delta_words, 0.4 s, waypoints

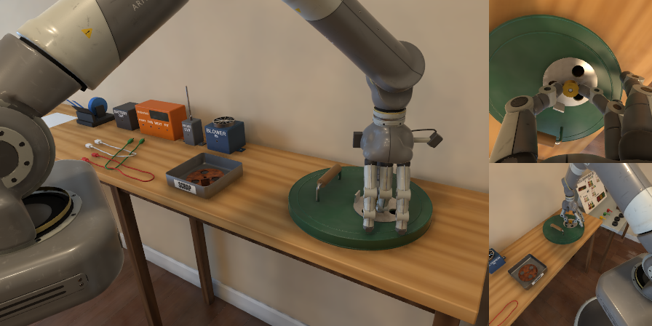R 263 445 684, 0 100 0, -23 0 -97, 25, tips 0 -26 176, 30 95 176, 0 23 178, -30 95 176. Camera 1379, -3 44 90, 100 8 0

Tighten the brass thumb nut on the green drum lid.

R right 1 cw 55 close 14t500512495i500500500m500481493r500500500
